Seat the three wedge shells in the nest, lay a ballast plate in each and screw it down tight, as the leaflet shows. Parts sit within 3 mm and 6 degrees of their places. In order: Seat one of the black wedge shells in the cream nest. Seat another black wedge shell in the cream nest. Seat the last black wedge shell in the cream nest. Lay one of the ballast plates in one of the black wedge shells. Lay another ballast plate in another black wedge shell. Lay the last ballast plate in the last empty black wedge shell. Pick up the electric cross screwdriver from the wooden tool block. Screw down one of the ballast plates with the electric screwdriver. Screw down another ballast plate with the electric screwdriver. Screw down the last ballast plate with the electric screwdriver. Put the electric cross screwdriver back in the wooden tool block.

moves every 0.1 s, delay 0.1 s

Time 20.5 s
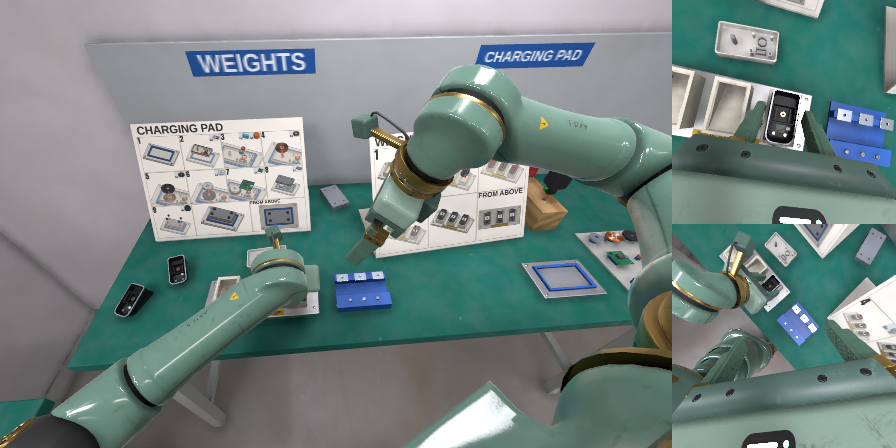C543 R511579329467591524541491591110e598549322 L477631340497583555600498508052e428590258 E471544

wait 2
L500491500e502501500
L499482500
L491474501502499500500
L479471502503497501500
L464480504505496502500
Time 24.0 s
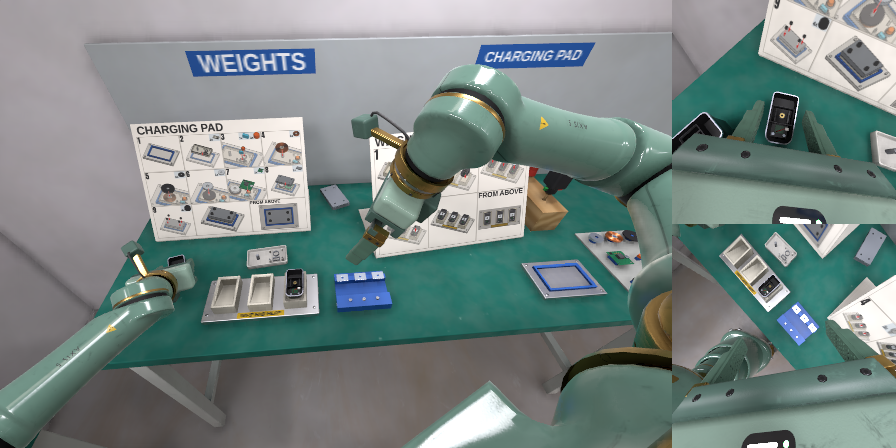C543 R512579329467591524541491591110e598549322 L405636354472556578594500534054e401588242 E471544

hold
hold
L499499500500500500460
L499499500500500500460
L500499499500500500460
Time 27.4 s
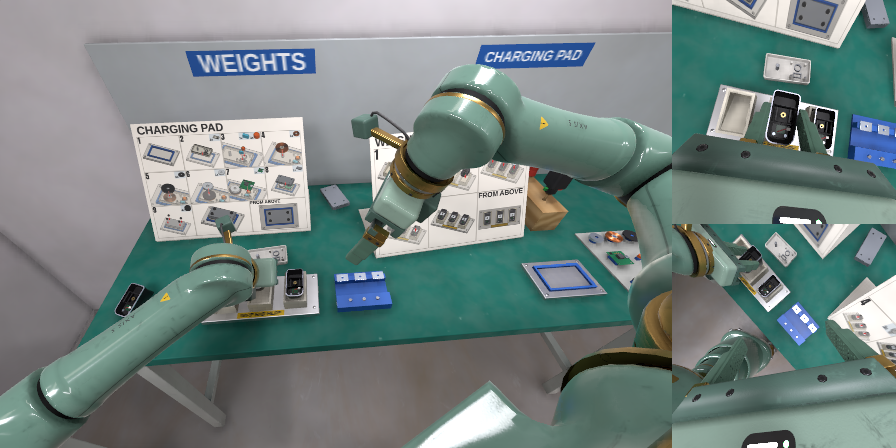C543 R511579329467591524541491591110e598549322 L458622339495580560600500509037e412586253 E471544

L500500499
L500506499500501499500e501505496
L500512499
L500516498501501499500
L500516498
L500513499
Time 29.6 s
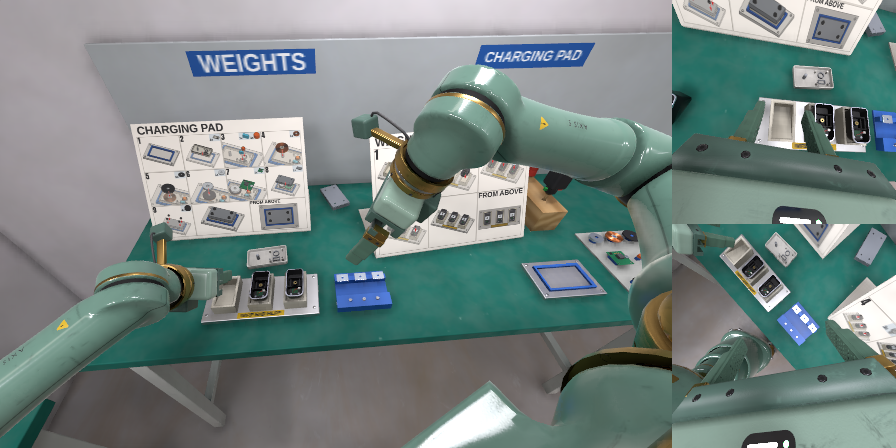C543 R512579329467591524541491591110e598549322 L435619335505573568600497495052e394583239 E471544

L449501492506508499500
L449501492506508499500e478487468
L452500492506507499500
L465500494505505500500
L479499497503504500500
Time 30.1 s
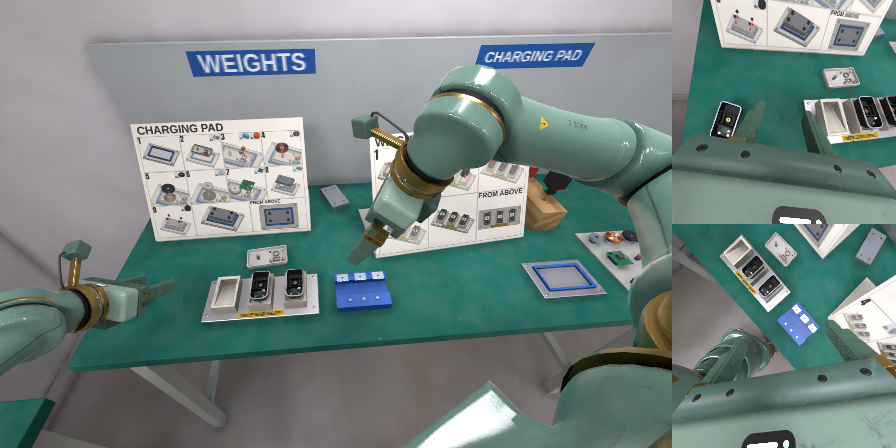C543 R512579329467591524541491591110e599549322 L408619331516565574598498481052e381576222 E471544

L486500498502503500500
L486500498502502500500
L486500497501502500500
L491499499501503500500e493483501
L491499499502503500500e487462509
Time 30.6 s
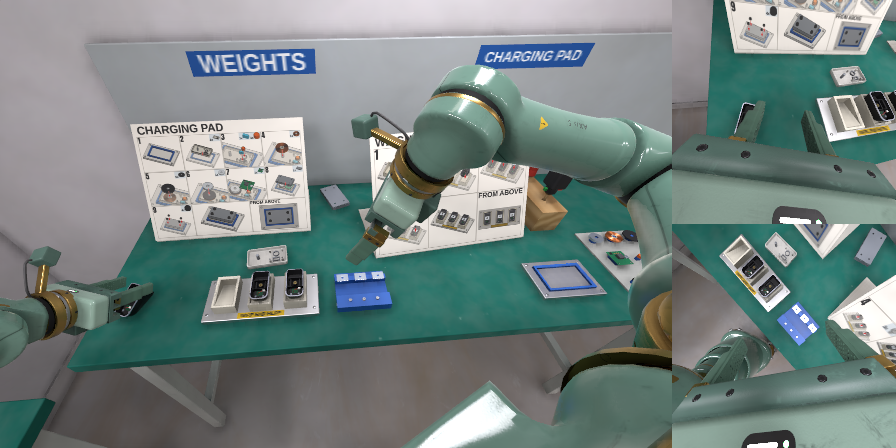C543 R512579329467591524541491591110e598549322 L400620330520562576597499476052e378572218 E471544

L488499498e488456511
L490499497e493464510
Le497472512
L501500499500500500500e499476512
Le500480511
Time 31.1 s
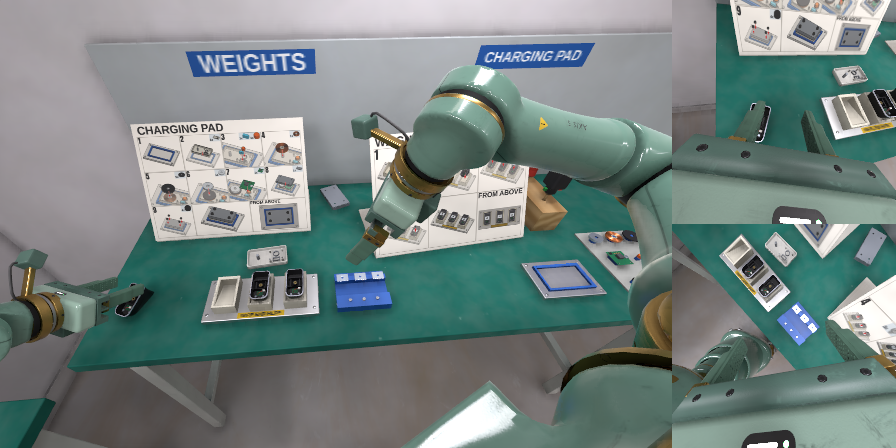C543 R512579329467591524541491591110e598549322 L397619330521561576597499474052e373554223 E471544

L500499500e501483510
Le502486509
Le502489507
Le501493505
Le501495504
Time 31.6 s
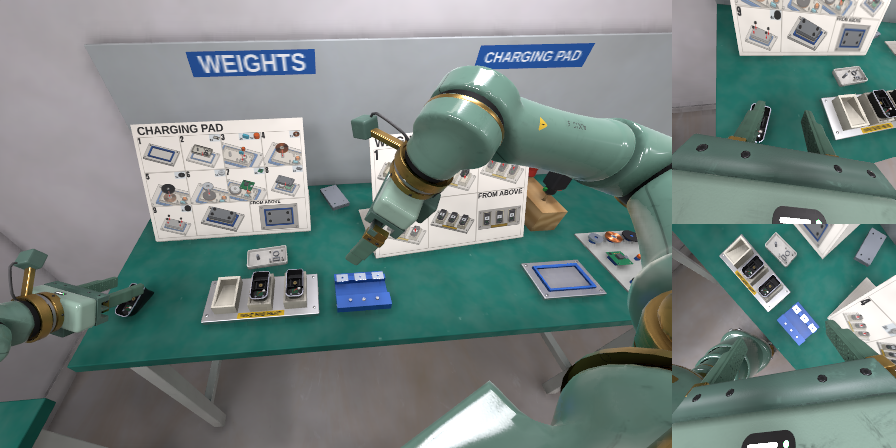C543 R511579329467591524541491591110e598549322 L396620330521561576597499474052e374546228 E471544

Le501496503
Le501496503
Le500497501
L500499500e500497501
Le501497503
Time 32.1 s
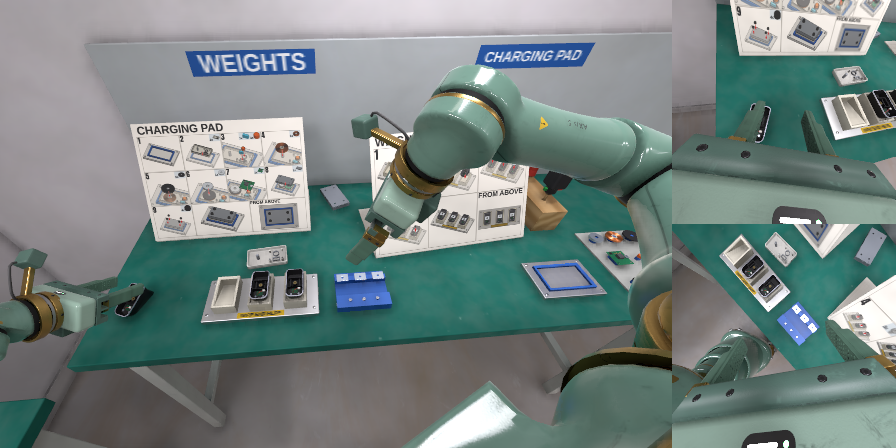C543 R512579329467591524541491591110e598549322 L396619329521561576597499474052e374543230 E471544

hold
L501499500e501498503
Le500498501
hold
L495500499501500500504
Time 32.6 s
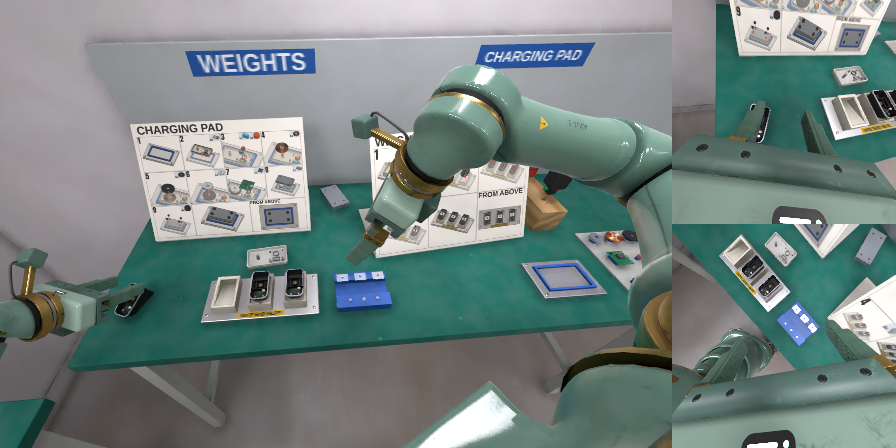C543 R512579329467591524541491591110e598549322 L397619329521561576597499474052e375542231 E471544

L479503498504503500500e497514489
L469508497505505500500e496526484
L477514498e499527490
L491515501
L499507503
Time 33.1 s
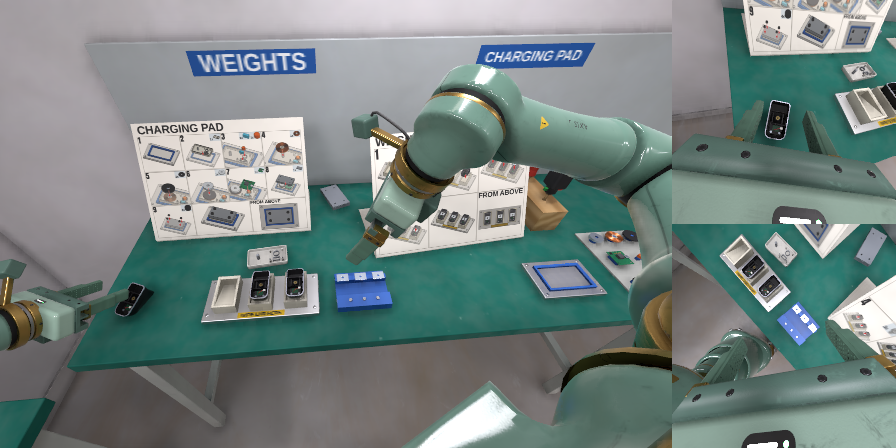C543 R512579329467591524541491591110e599549322 L387624329525558578595500470056e374550226 E471544

hold
hold
L500506500500500500503
L501514503
L502521505500500500496
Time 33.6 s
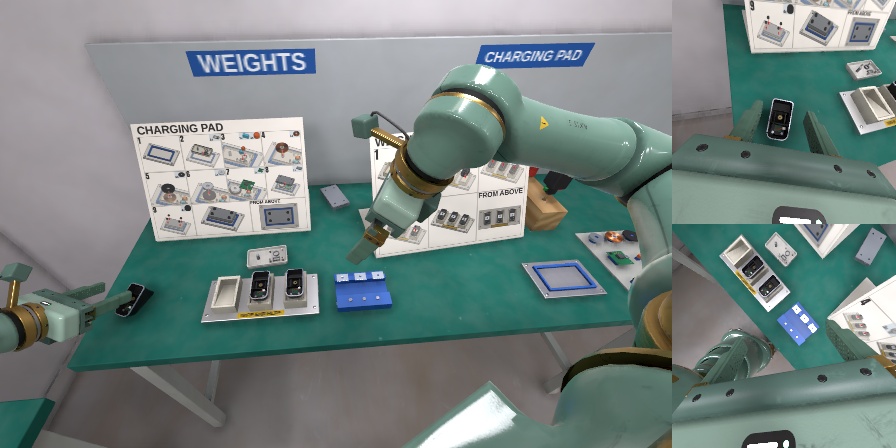C543 R512579329467591524541491591110e598549322 L387627330525558578595500470059e374554227 E471544

L502524507
L502521506
L502515504
L501507502
hold
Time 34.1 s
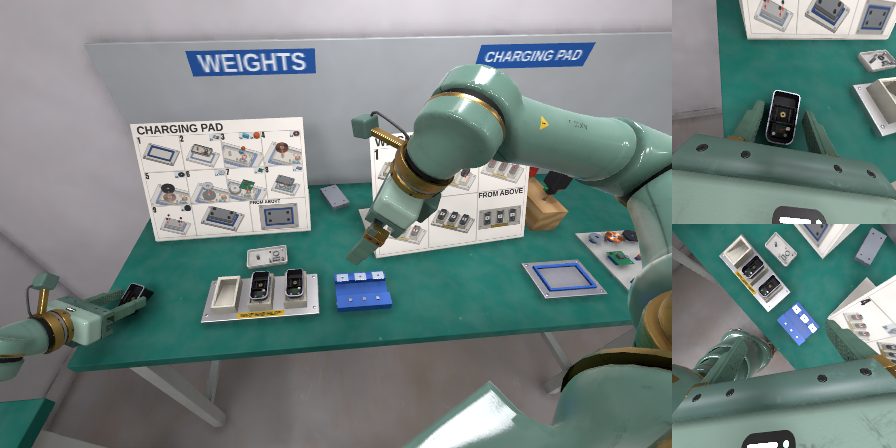C543 R512579329467591524541491591110e598549322 L388637333525558578595500470054e379564231 E471544

hold
L501500499500500500460
L500500499500500500460
L500499500500500500460
hold
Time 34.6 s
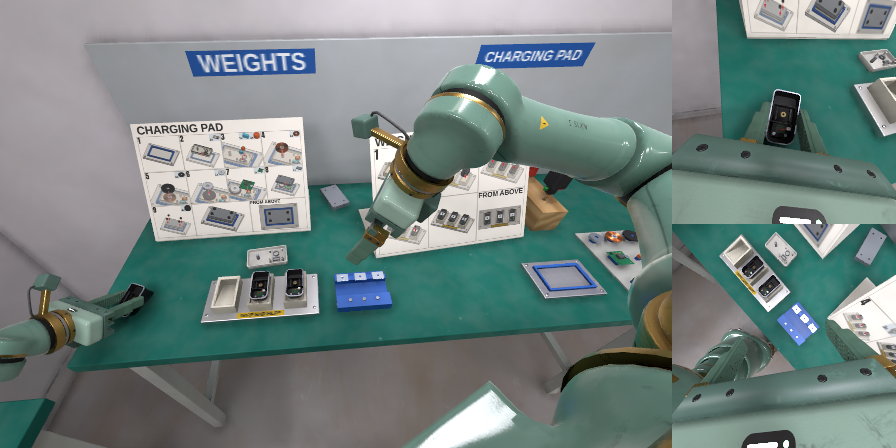C543 R512579329467591524541491591110e598549322 L388637333525558578595500470037e379564231 E471544

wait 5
L501499499
hold
hold
hold
L500492500
L500481500
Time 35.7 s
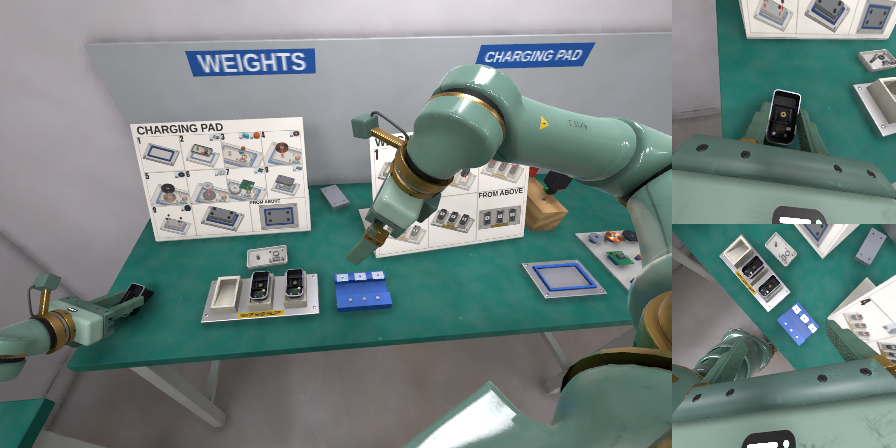C543 R512579329467591524541491591110e598549322 L388637333525558578595500470037e379564231 E471544

L502468500
L507461501499499500500
L521464503497496500500
L534472504494493500500
L543484504492491500500
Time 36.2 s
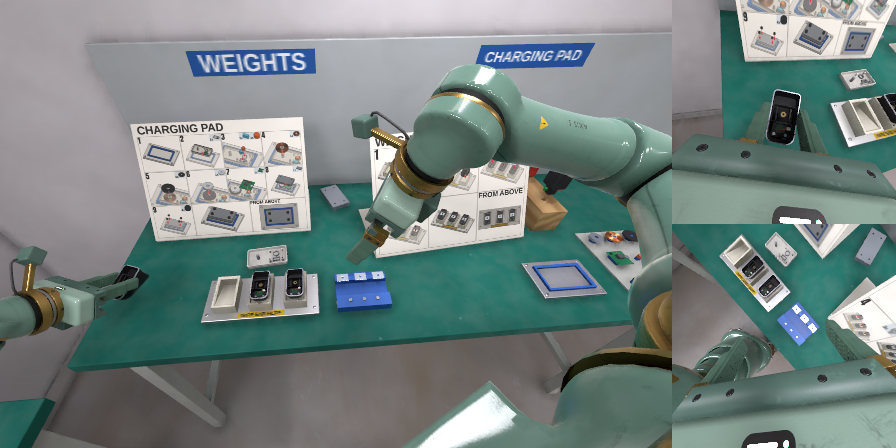C543 R512579329467591524541491591110e598549322 L394620334521560577597499474037e376548232 E471544

L547494504491490501500e527457542
L549498504490489501500e535465545
L550499504490489501500e539470542
L550499503491489502500e539480537
L549499503491490502500e535489530
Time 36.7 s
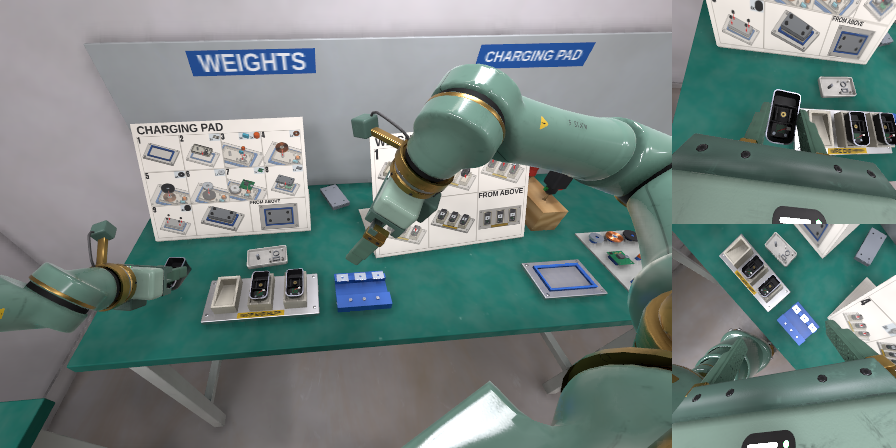C543 R512579329467591524541491591110e598549322 L419617336506572569600498494037e390527252 E471544

L546501502491490501500e532498526
L540504501492491500500e528504522
L527509500495494500500e514514513
L513512500e502519505
L503507500e497513500
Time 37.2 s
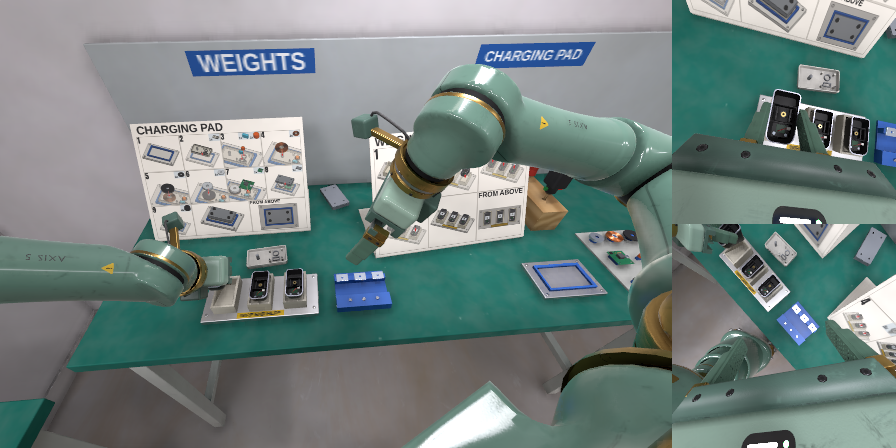C543 R511579329467591524541491591110e598549322 L439620337495581559600500509037e404527265 E471544

L500502500e497506499
hold
hold
L500506498499501500500e495511498
L500514495e491521496
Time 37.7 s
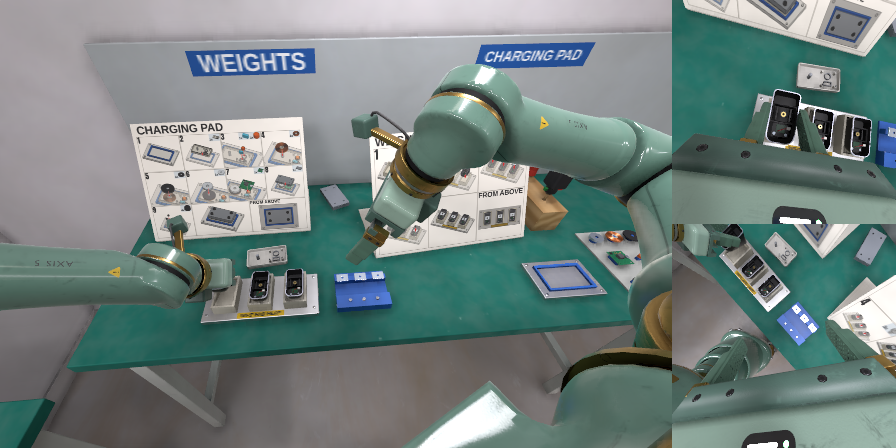C543 R512579329467591524541491591110e598549322 L439622337496581559600499508037e403530265 E471544

L500518496e492526496
L500518498e494526496
L500514499e496520497
L500510499500500500515
hold
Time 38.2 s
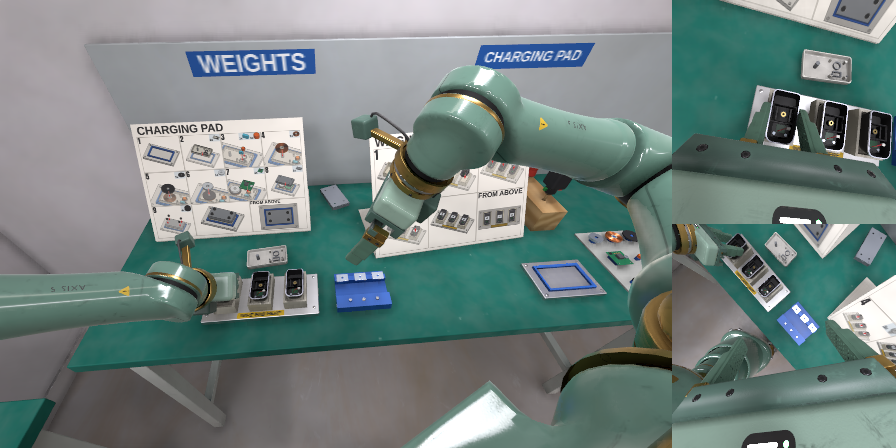C543 R512579329467591524541491591110e598549322 L439631336496581558600499508037e400542263 E471544

L500501500
hold
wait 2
R501506502500498502495 L500490499
R502513505500496504482 L500480498501500500500
R505522509500493507500 L497472491504499500500
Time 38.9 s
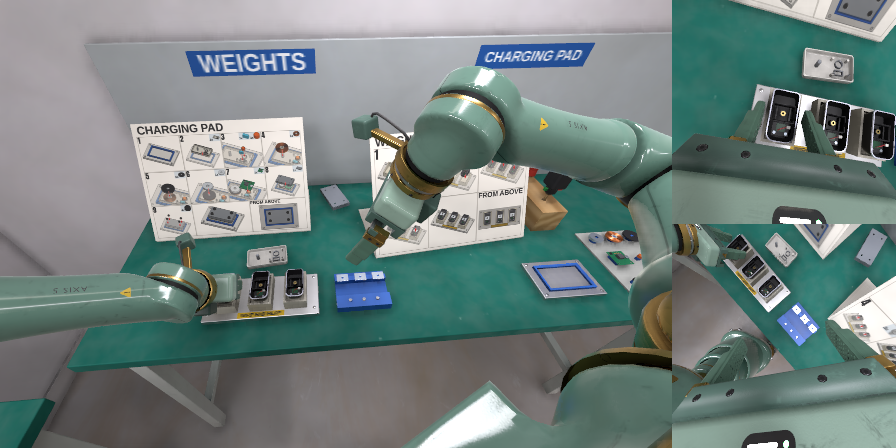C543 R512580329466591523540492591106e600550321 L439630336496581558600499508052e400542263 E471544

R506529512500490510486 L493469482508499501500
R507534515500489511500 L487476471513498502500
R507537516500488512485 L484484463517498502500
R507538516500487512500 L483488461518497502500
R508538516500487512486 L485490463517497502500
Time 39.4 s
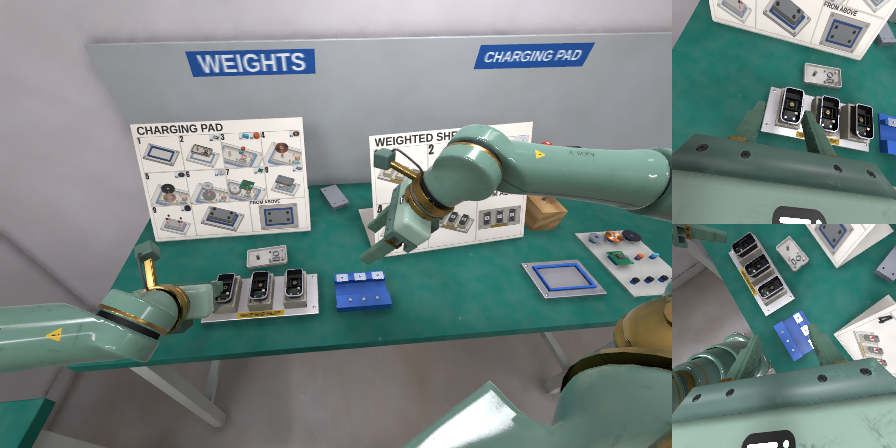C543 R514597336448584514523498597063e612549309 L434617324493569572600500510052e387540252 E471544

R509538516500488512500 L489492471513498501500
R510537516501488512488 L493494481509499501500
R509535515501489512500 L496497491505499501500
R507532514500490510495 L499500497
R505524510500492507500
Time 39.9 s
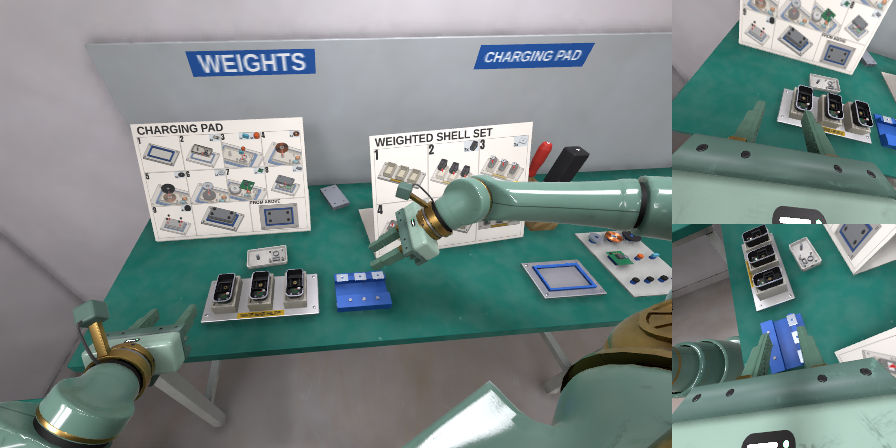C543 R519617345429570500500500600037e613553307 L429613311489553584599500513052e378549238 E471544

R504515506501495505500
R502506503501498503500
hold
hold
hold
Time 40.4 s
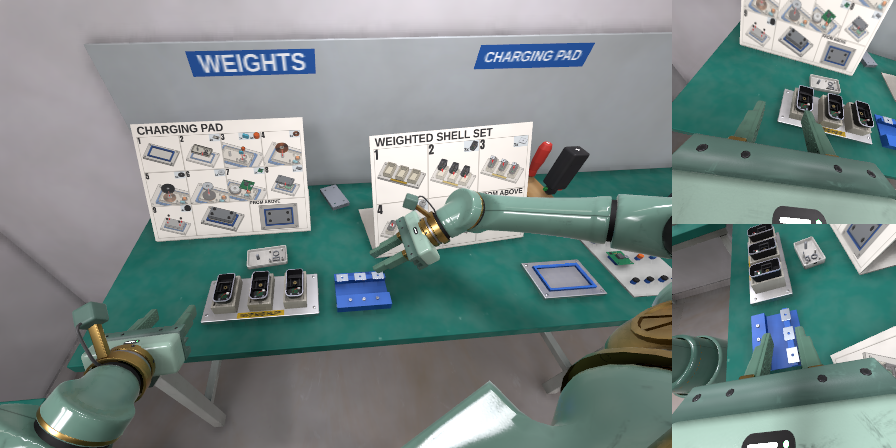C543 R520624348423564494492500600032e611559308 L429613311488553584599500514052e378549238 E471544

hold
L500500499
L499500499
hold
L500500500
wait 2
R492503499
R482508499500499500503
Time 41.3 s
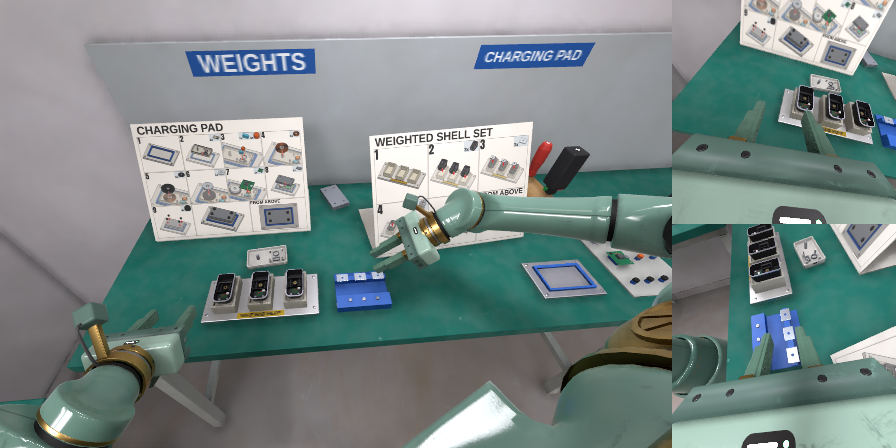C543 R520624348424564494492500600032e611559308 L429614311488553584599500514052e378549238 E471544

R470513499
R463516498500500500494e477521514
R466517498
R475516499500500500494
R486515499
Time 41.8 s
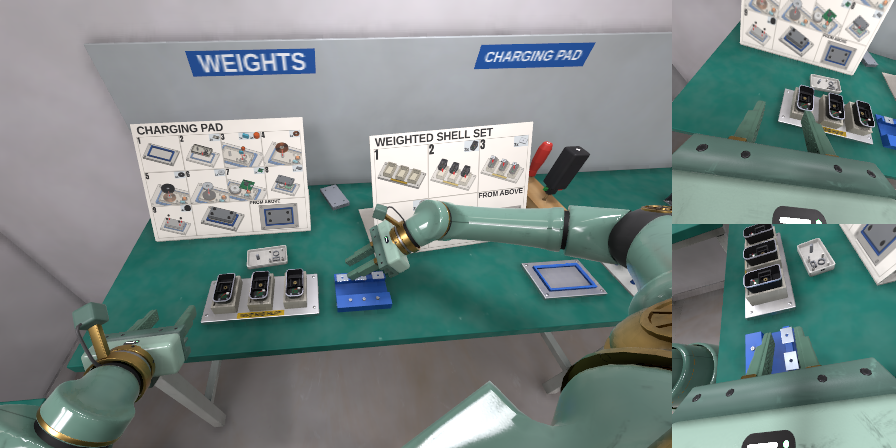C543 R505631347423564493491500600029e602569313 L429614311488553584599500514052e379549238 E471544

R496512499
R500506499
hold
hold
R501500500501500499472
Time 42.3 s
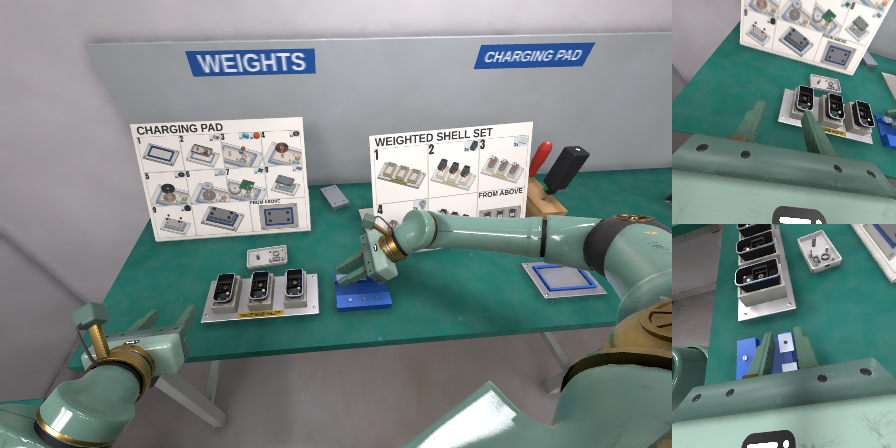C543 R502636347423564493491500600027e598573314 L429614311488553584599500514052e378549238 E471544

hold
R500499500500500500500
hold
hold
R500500499
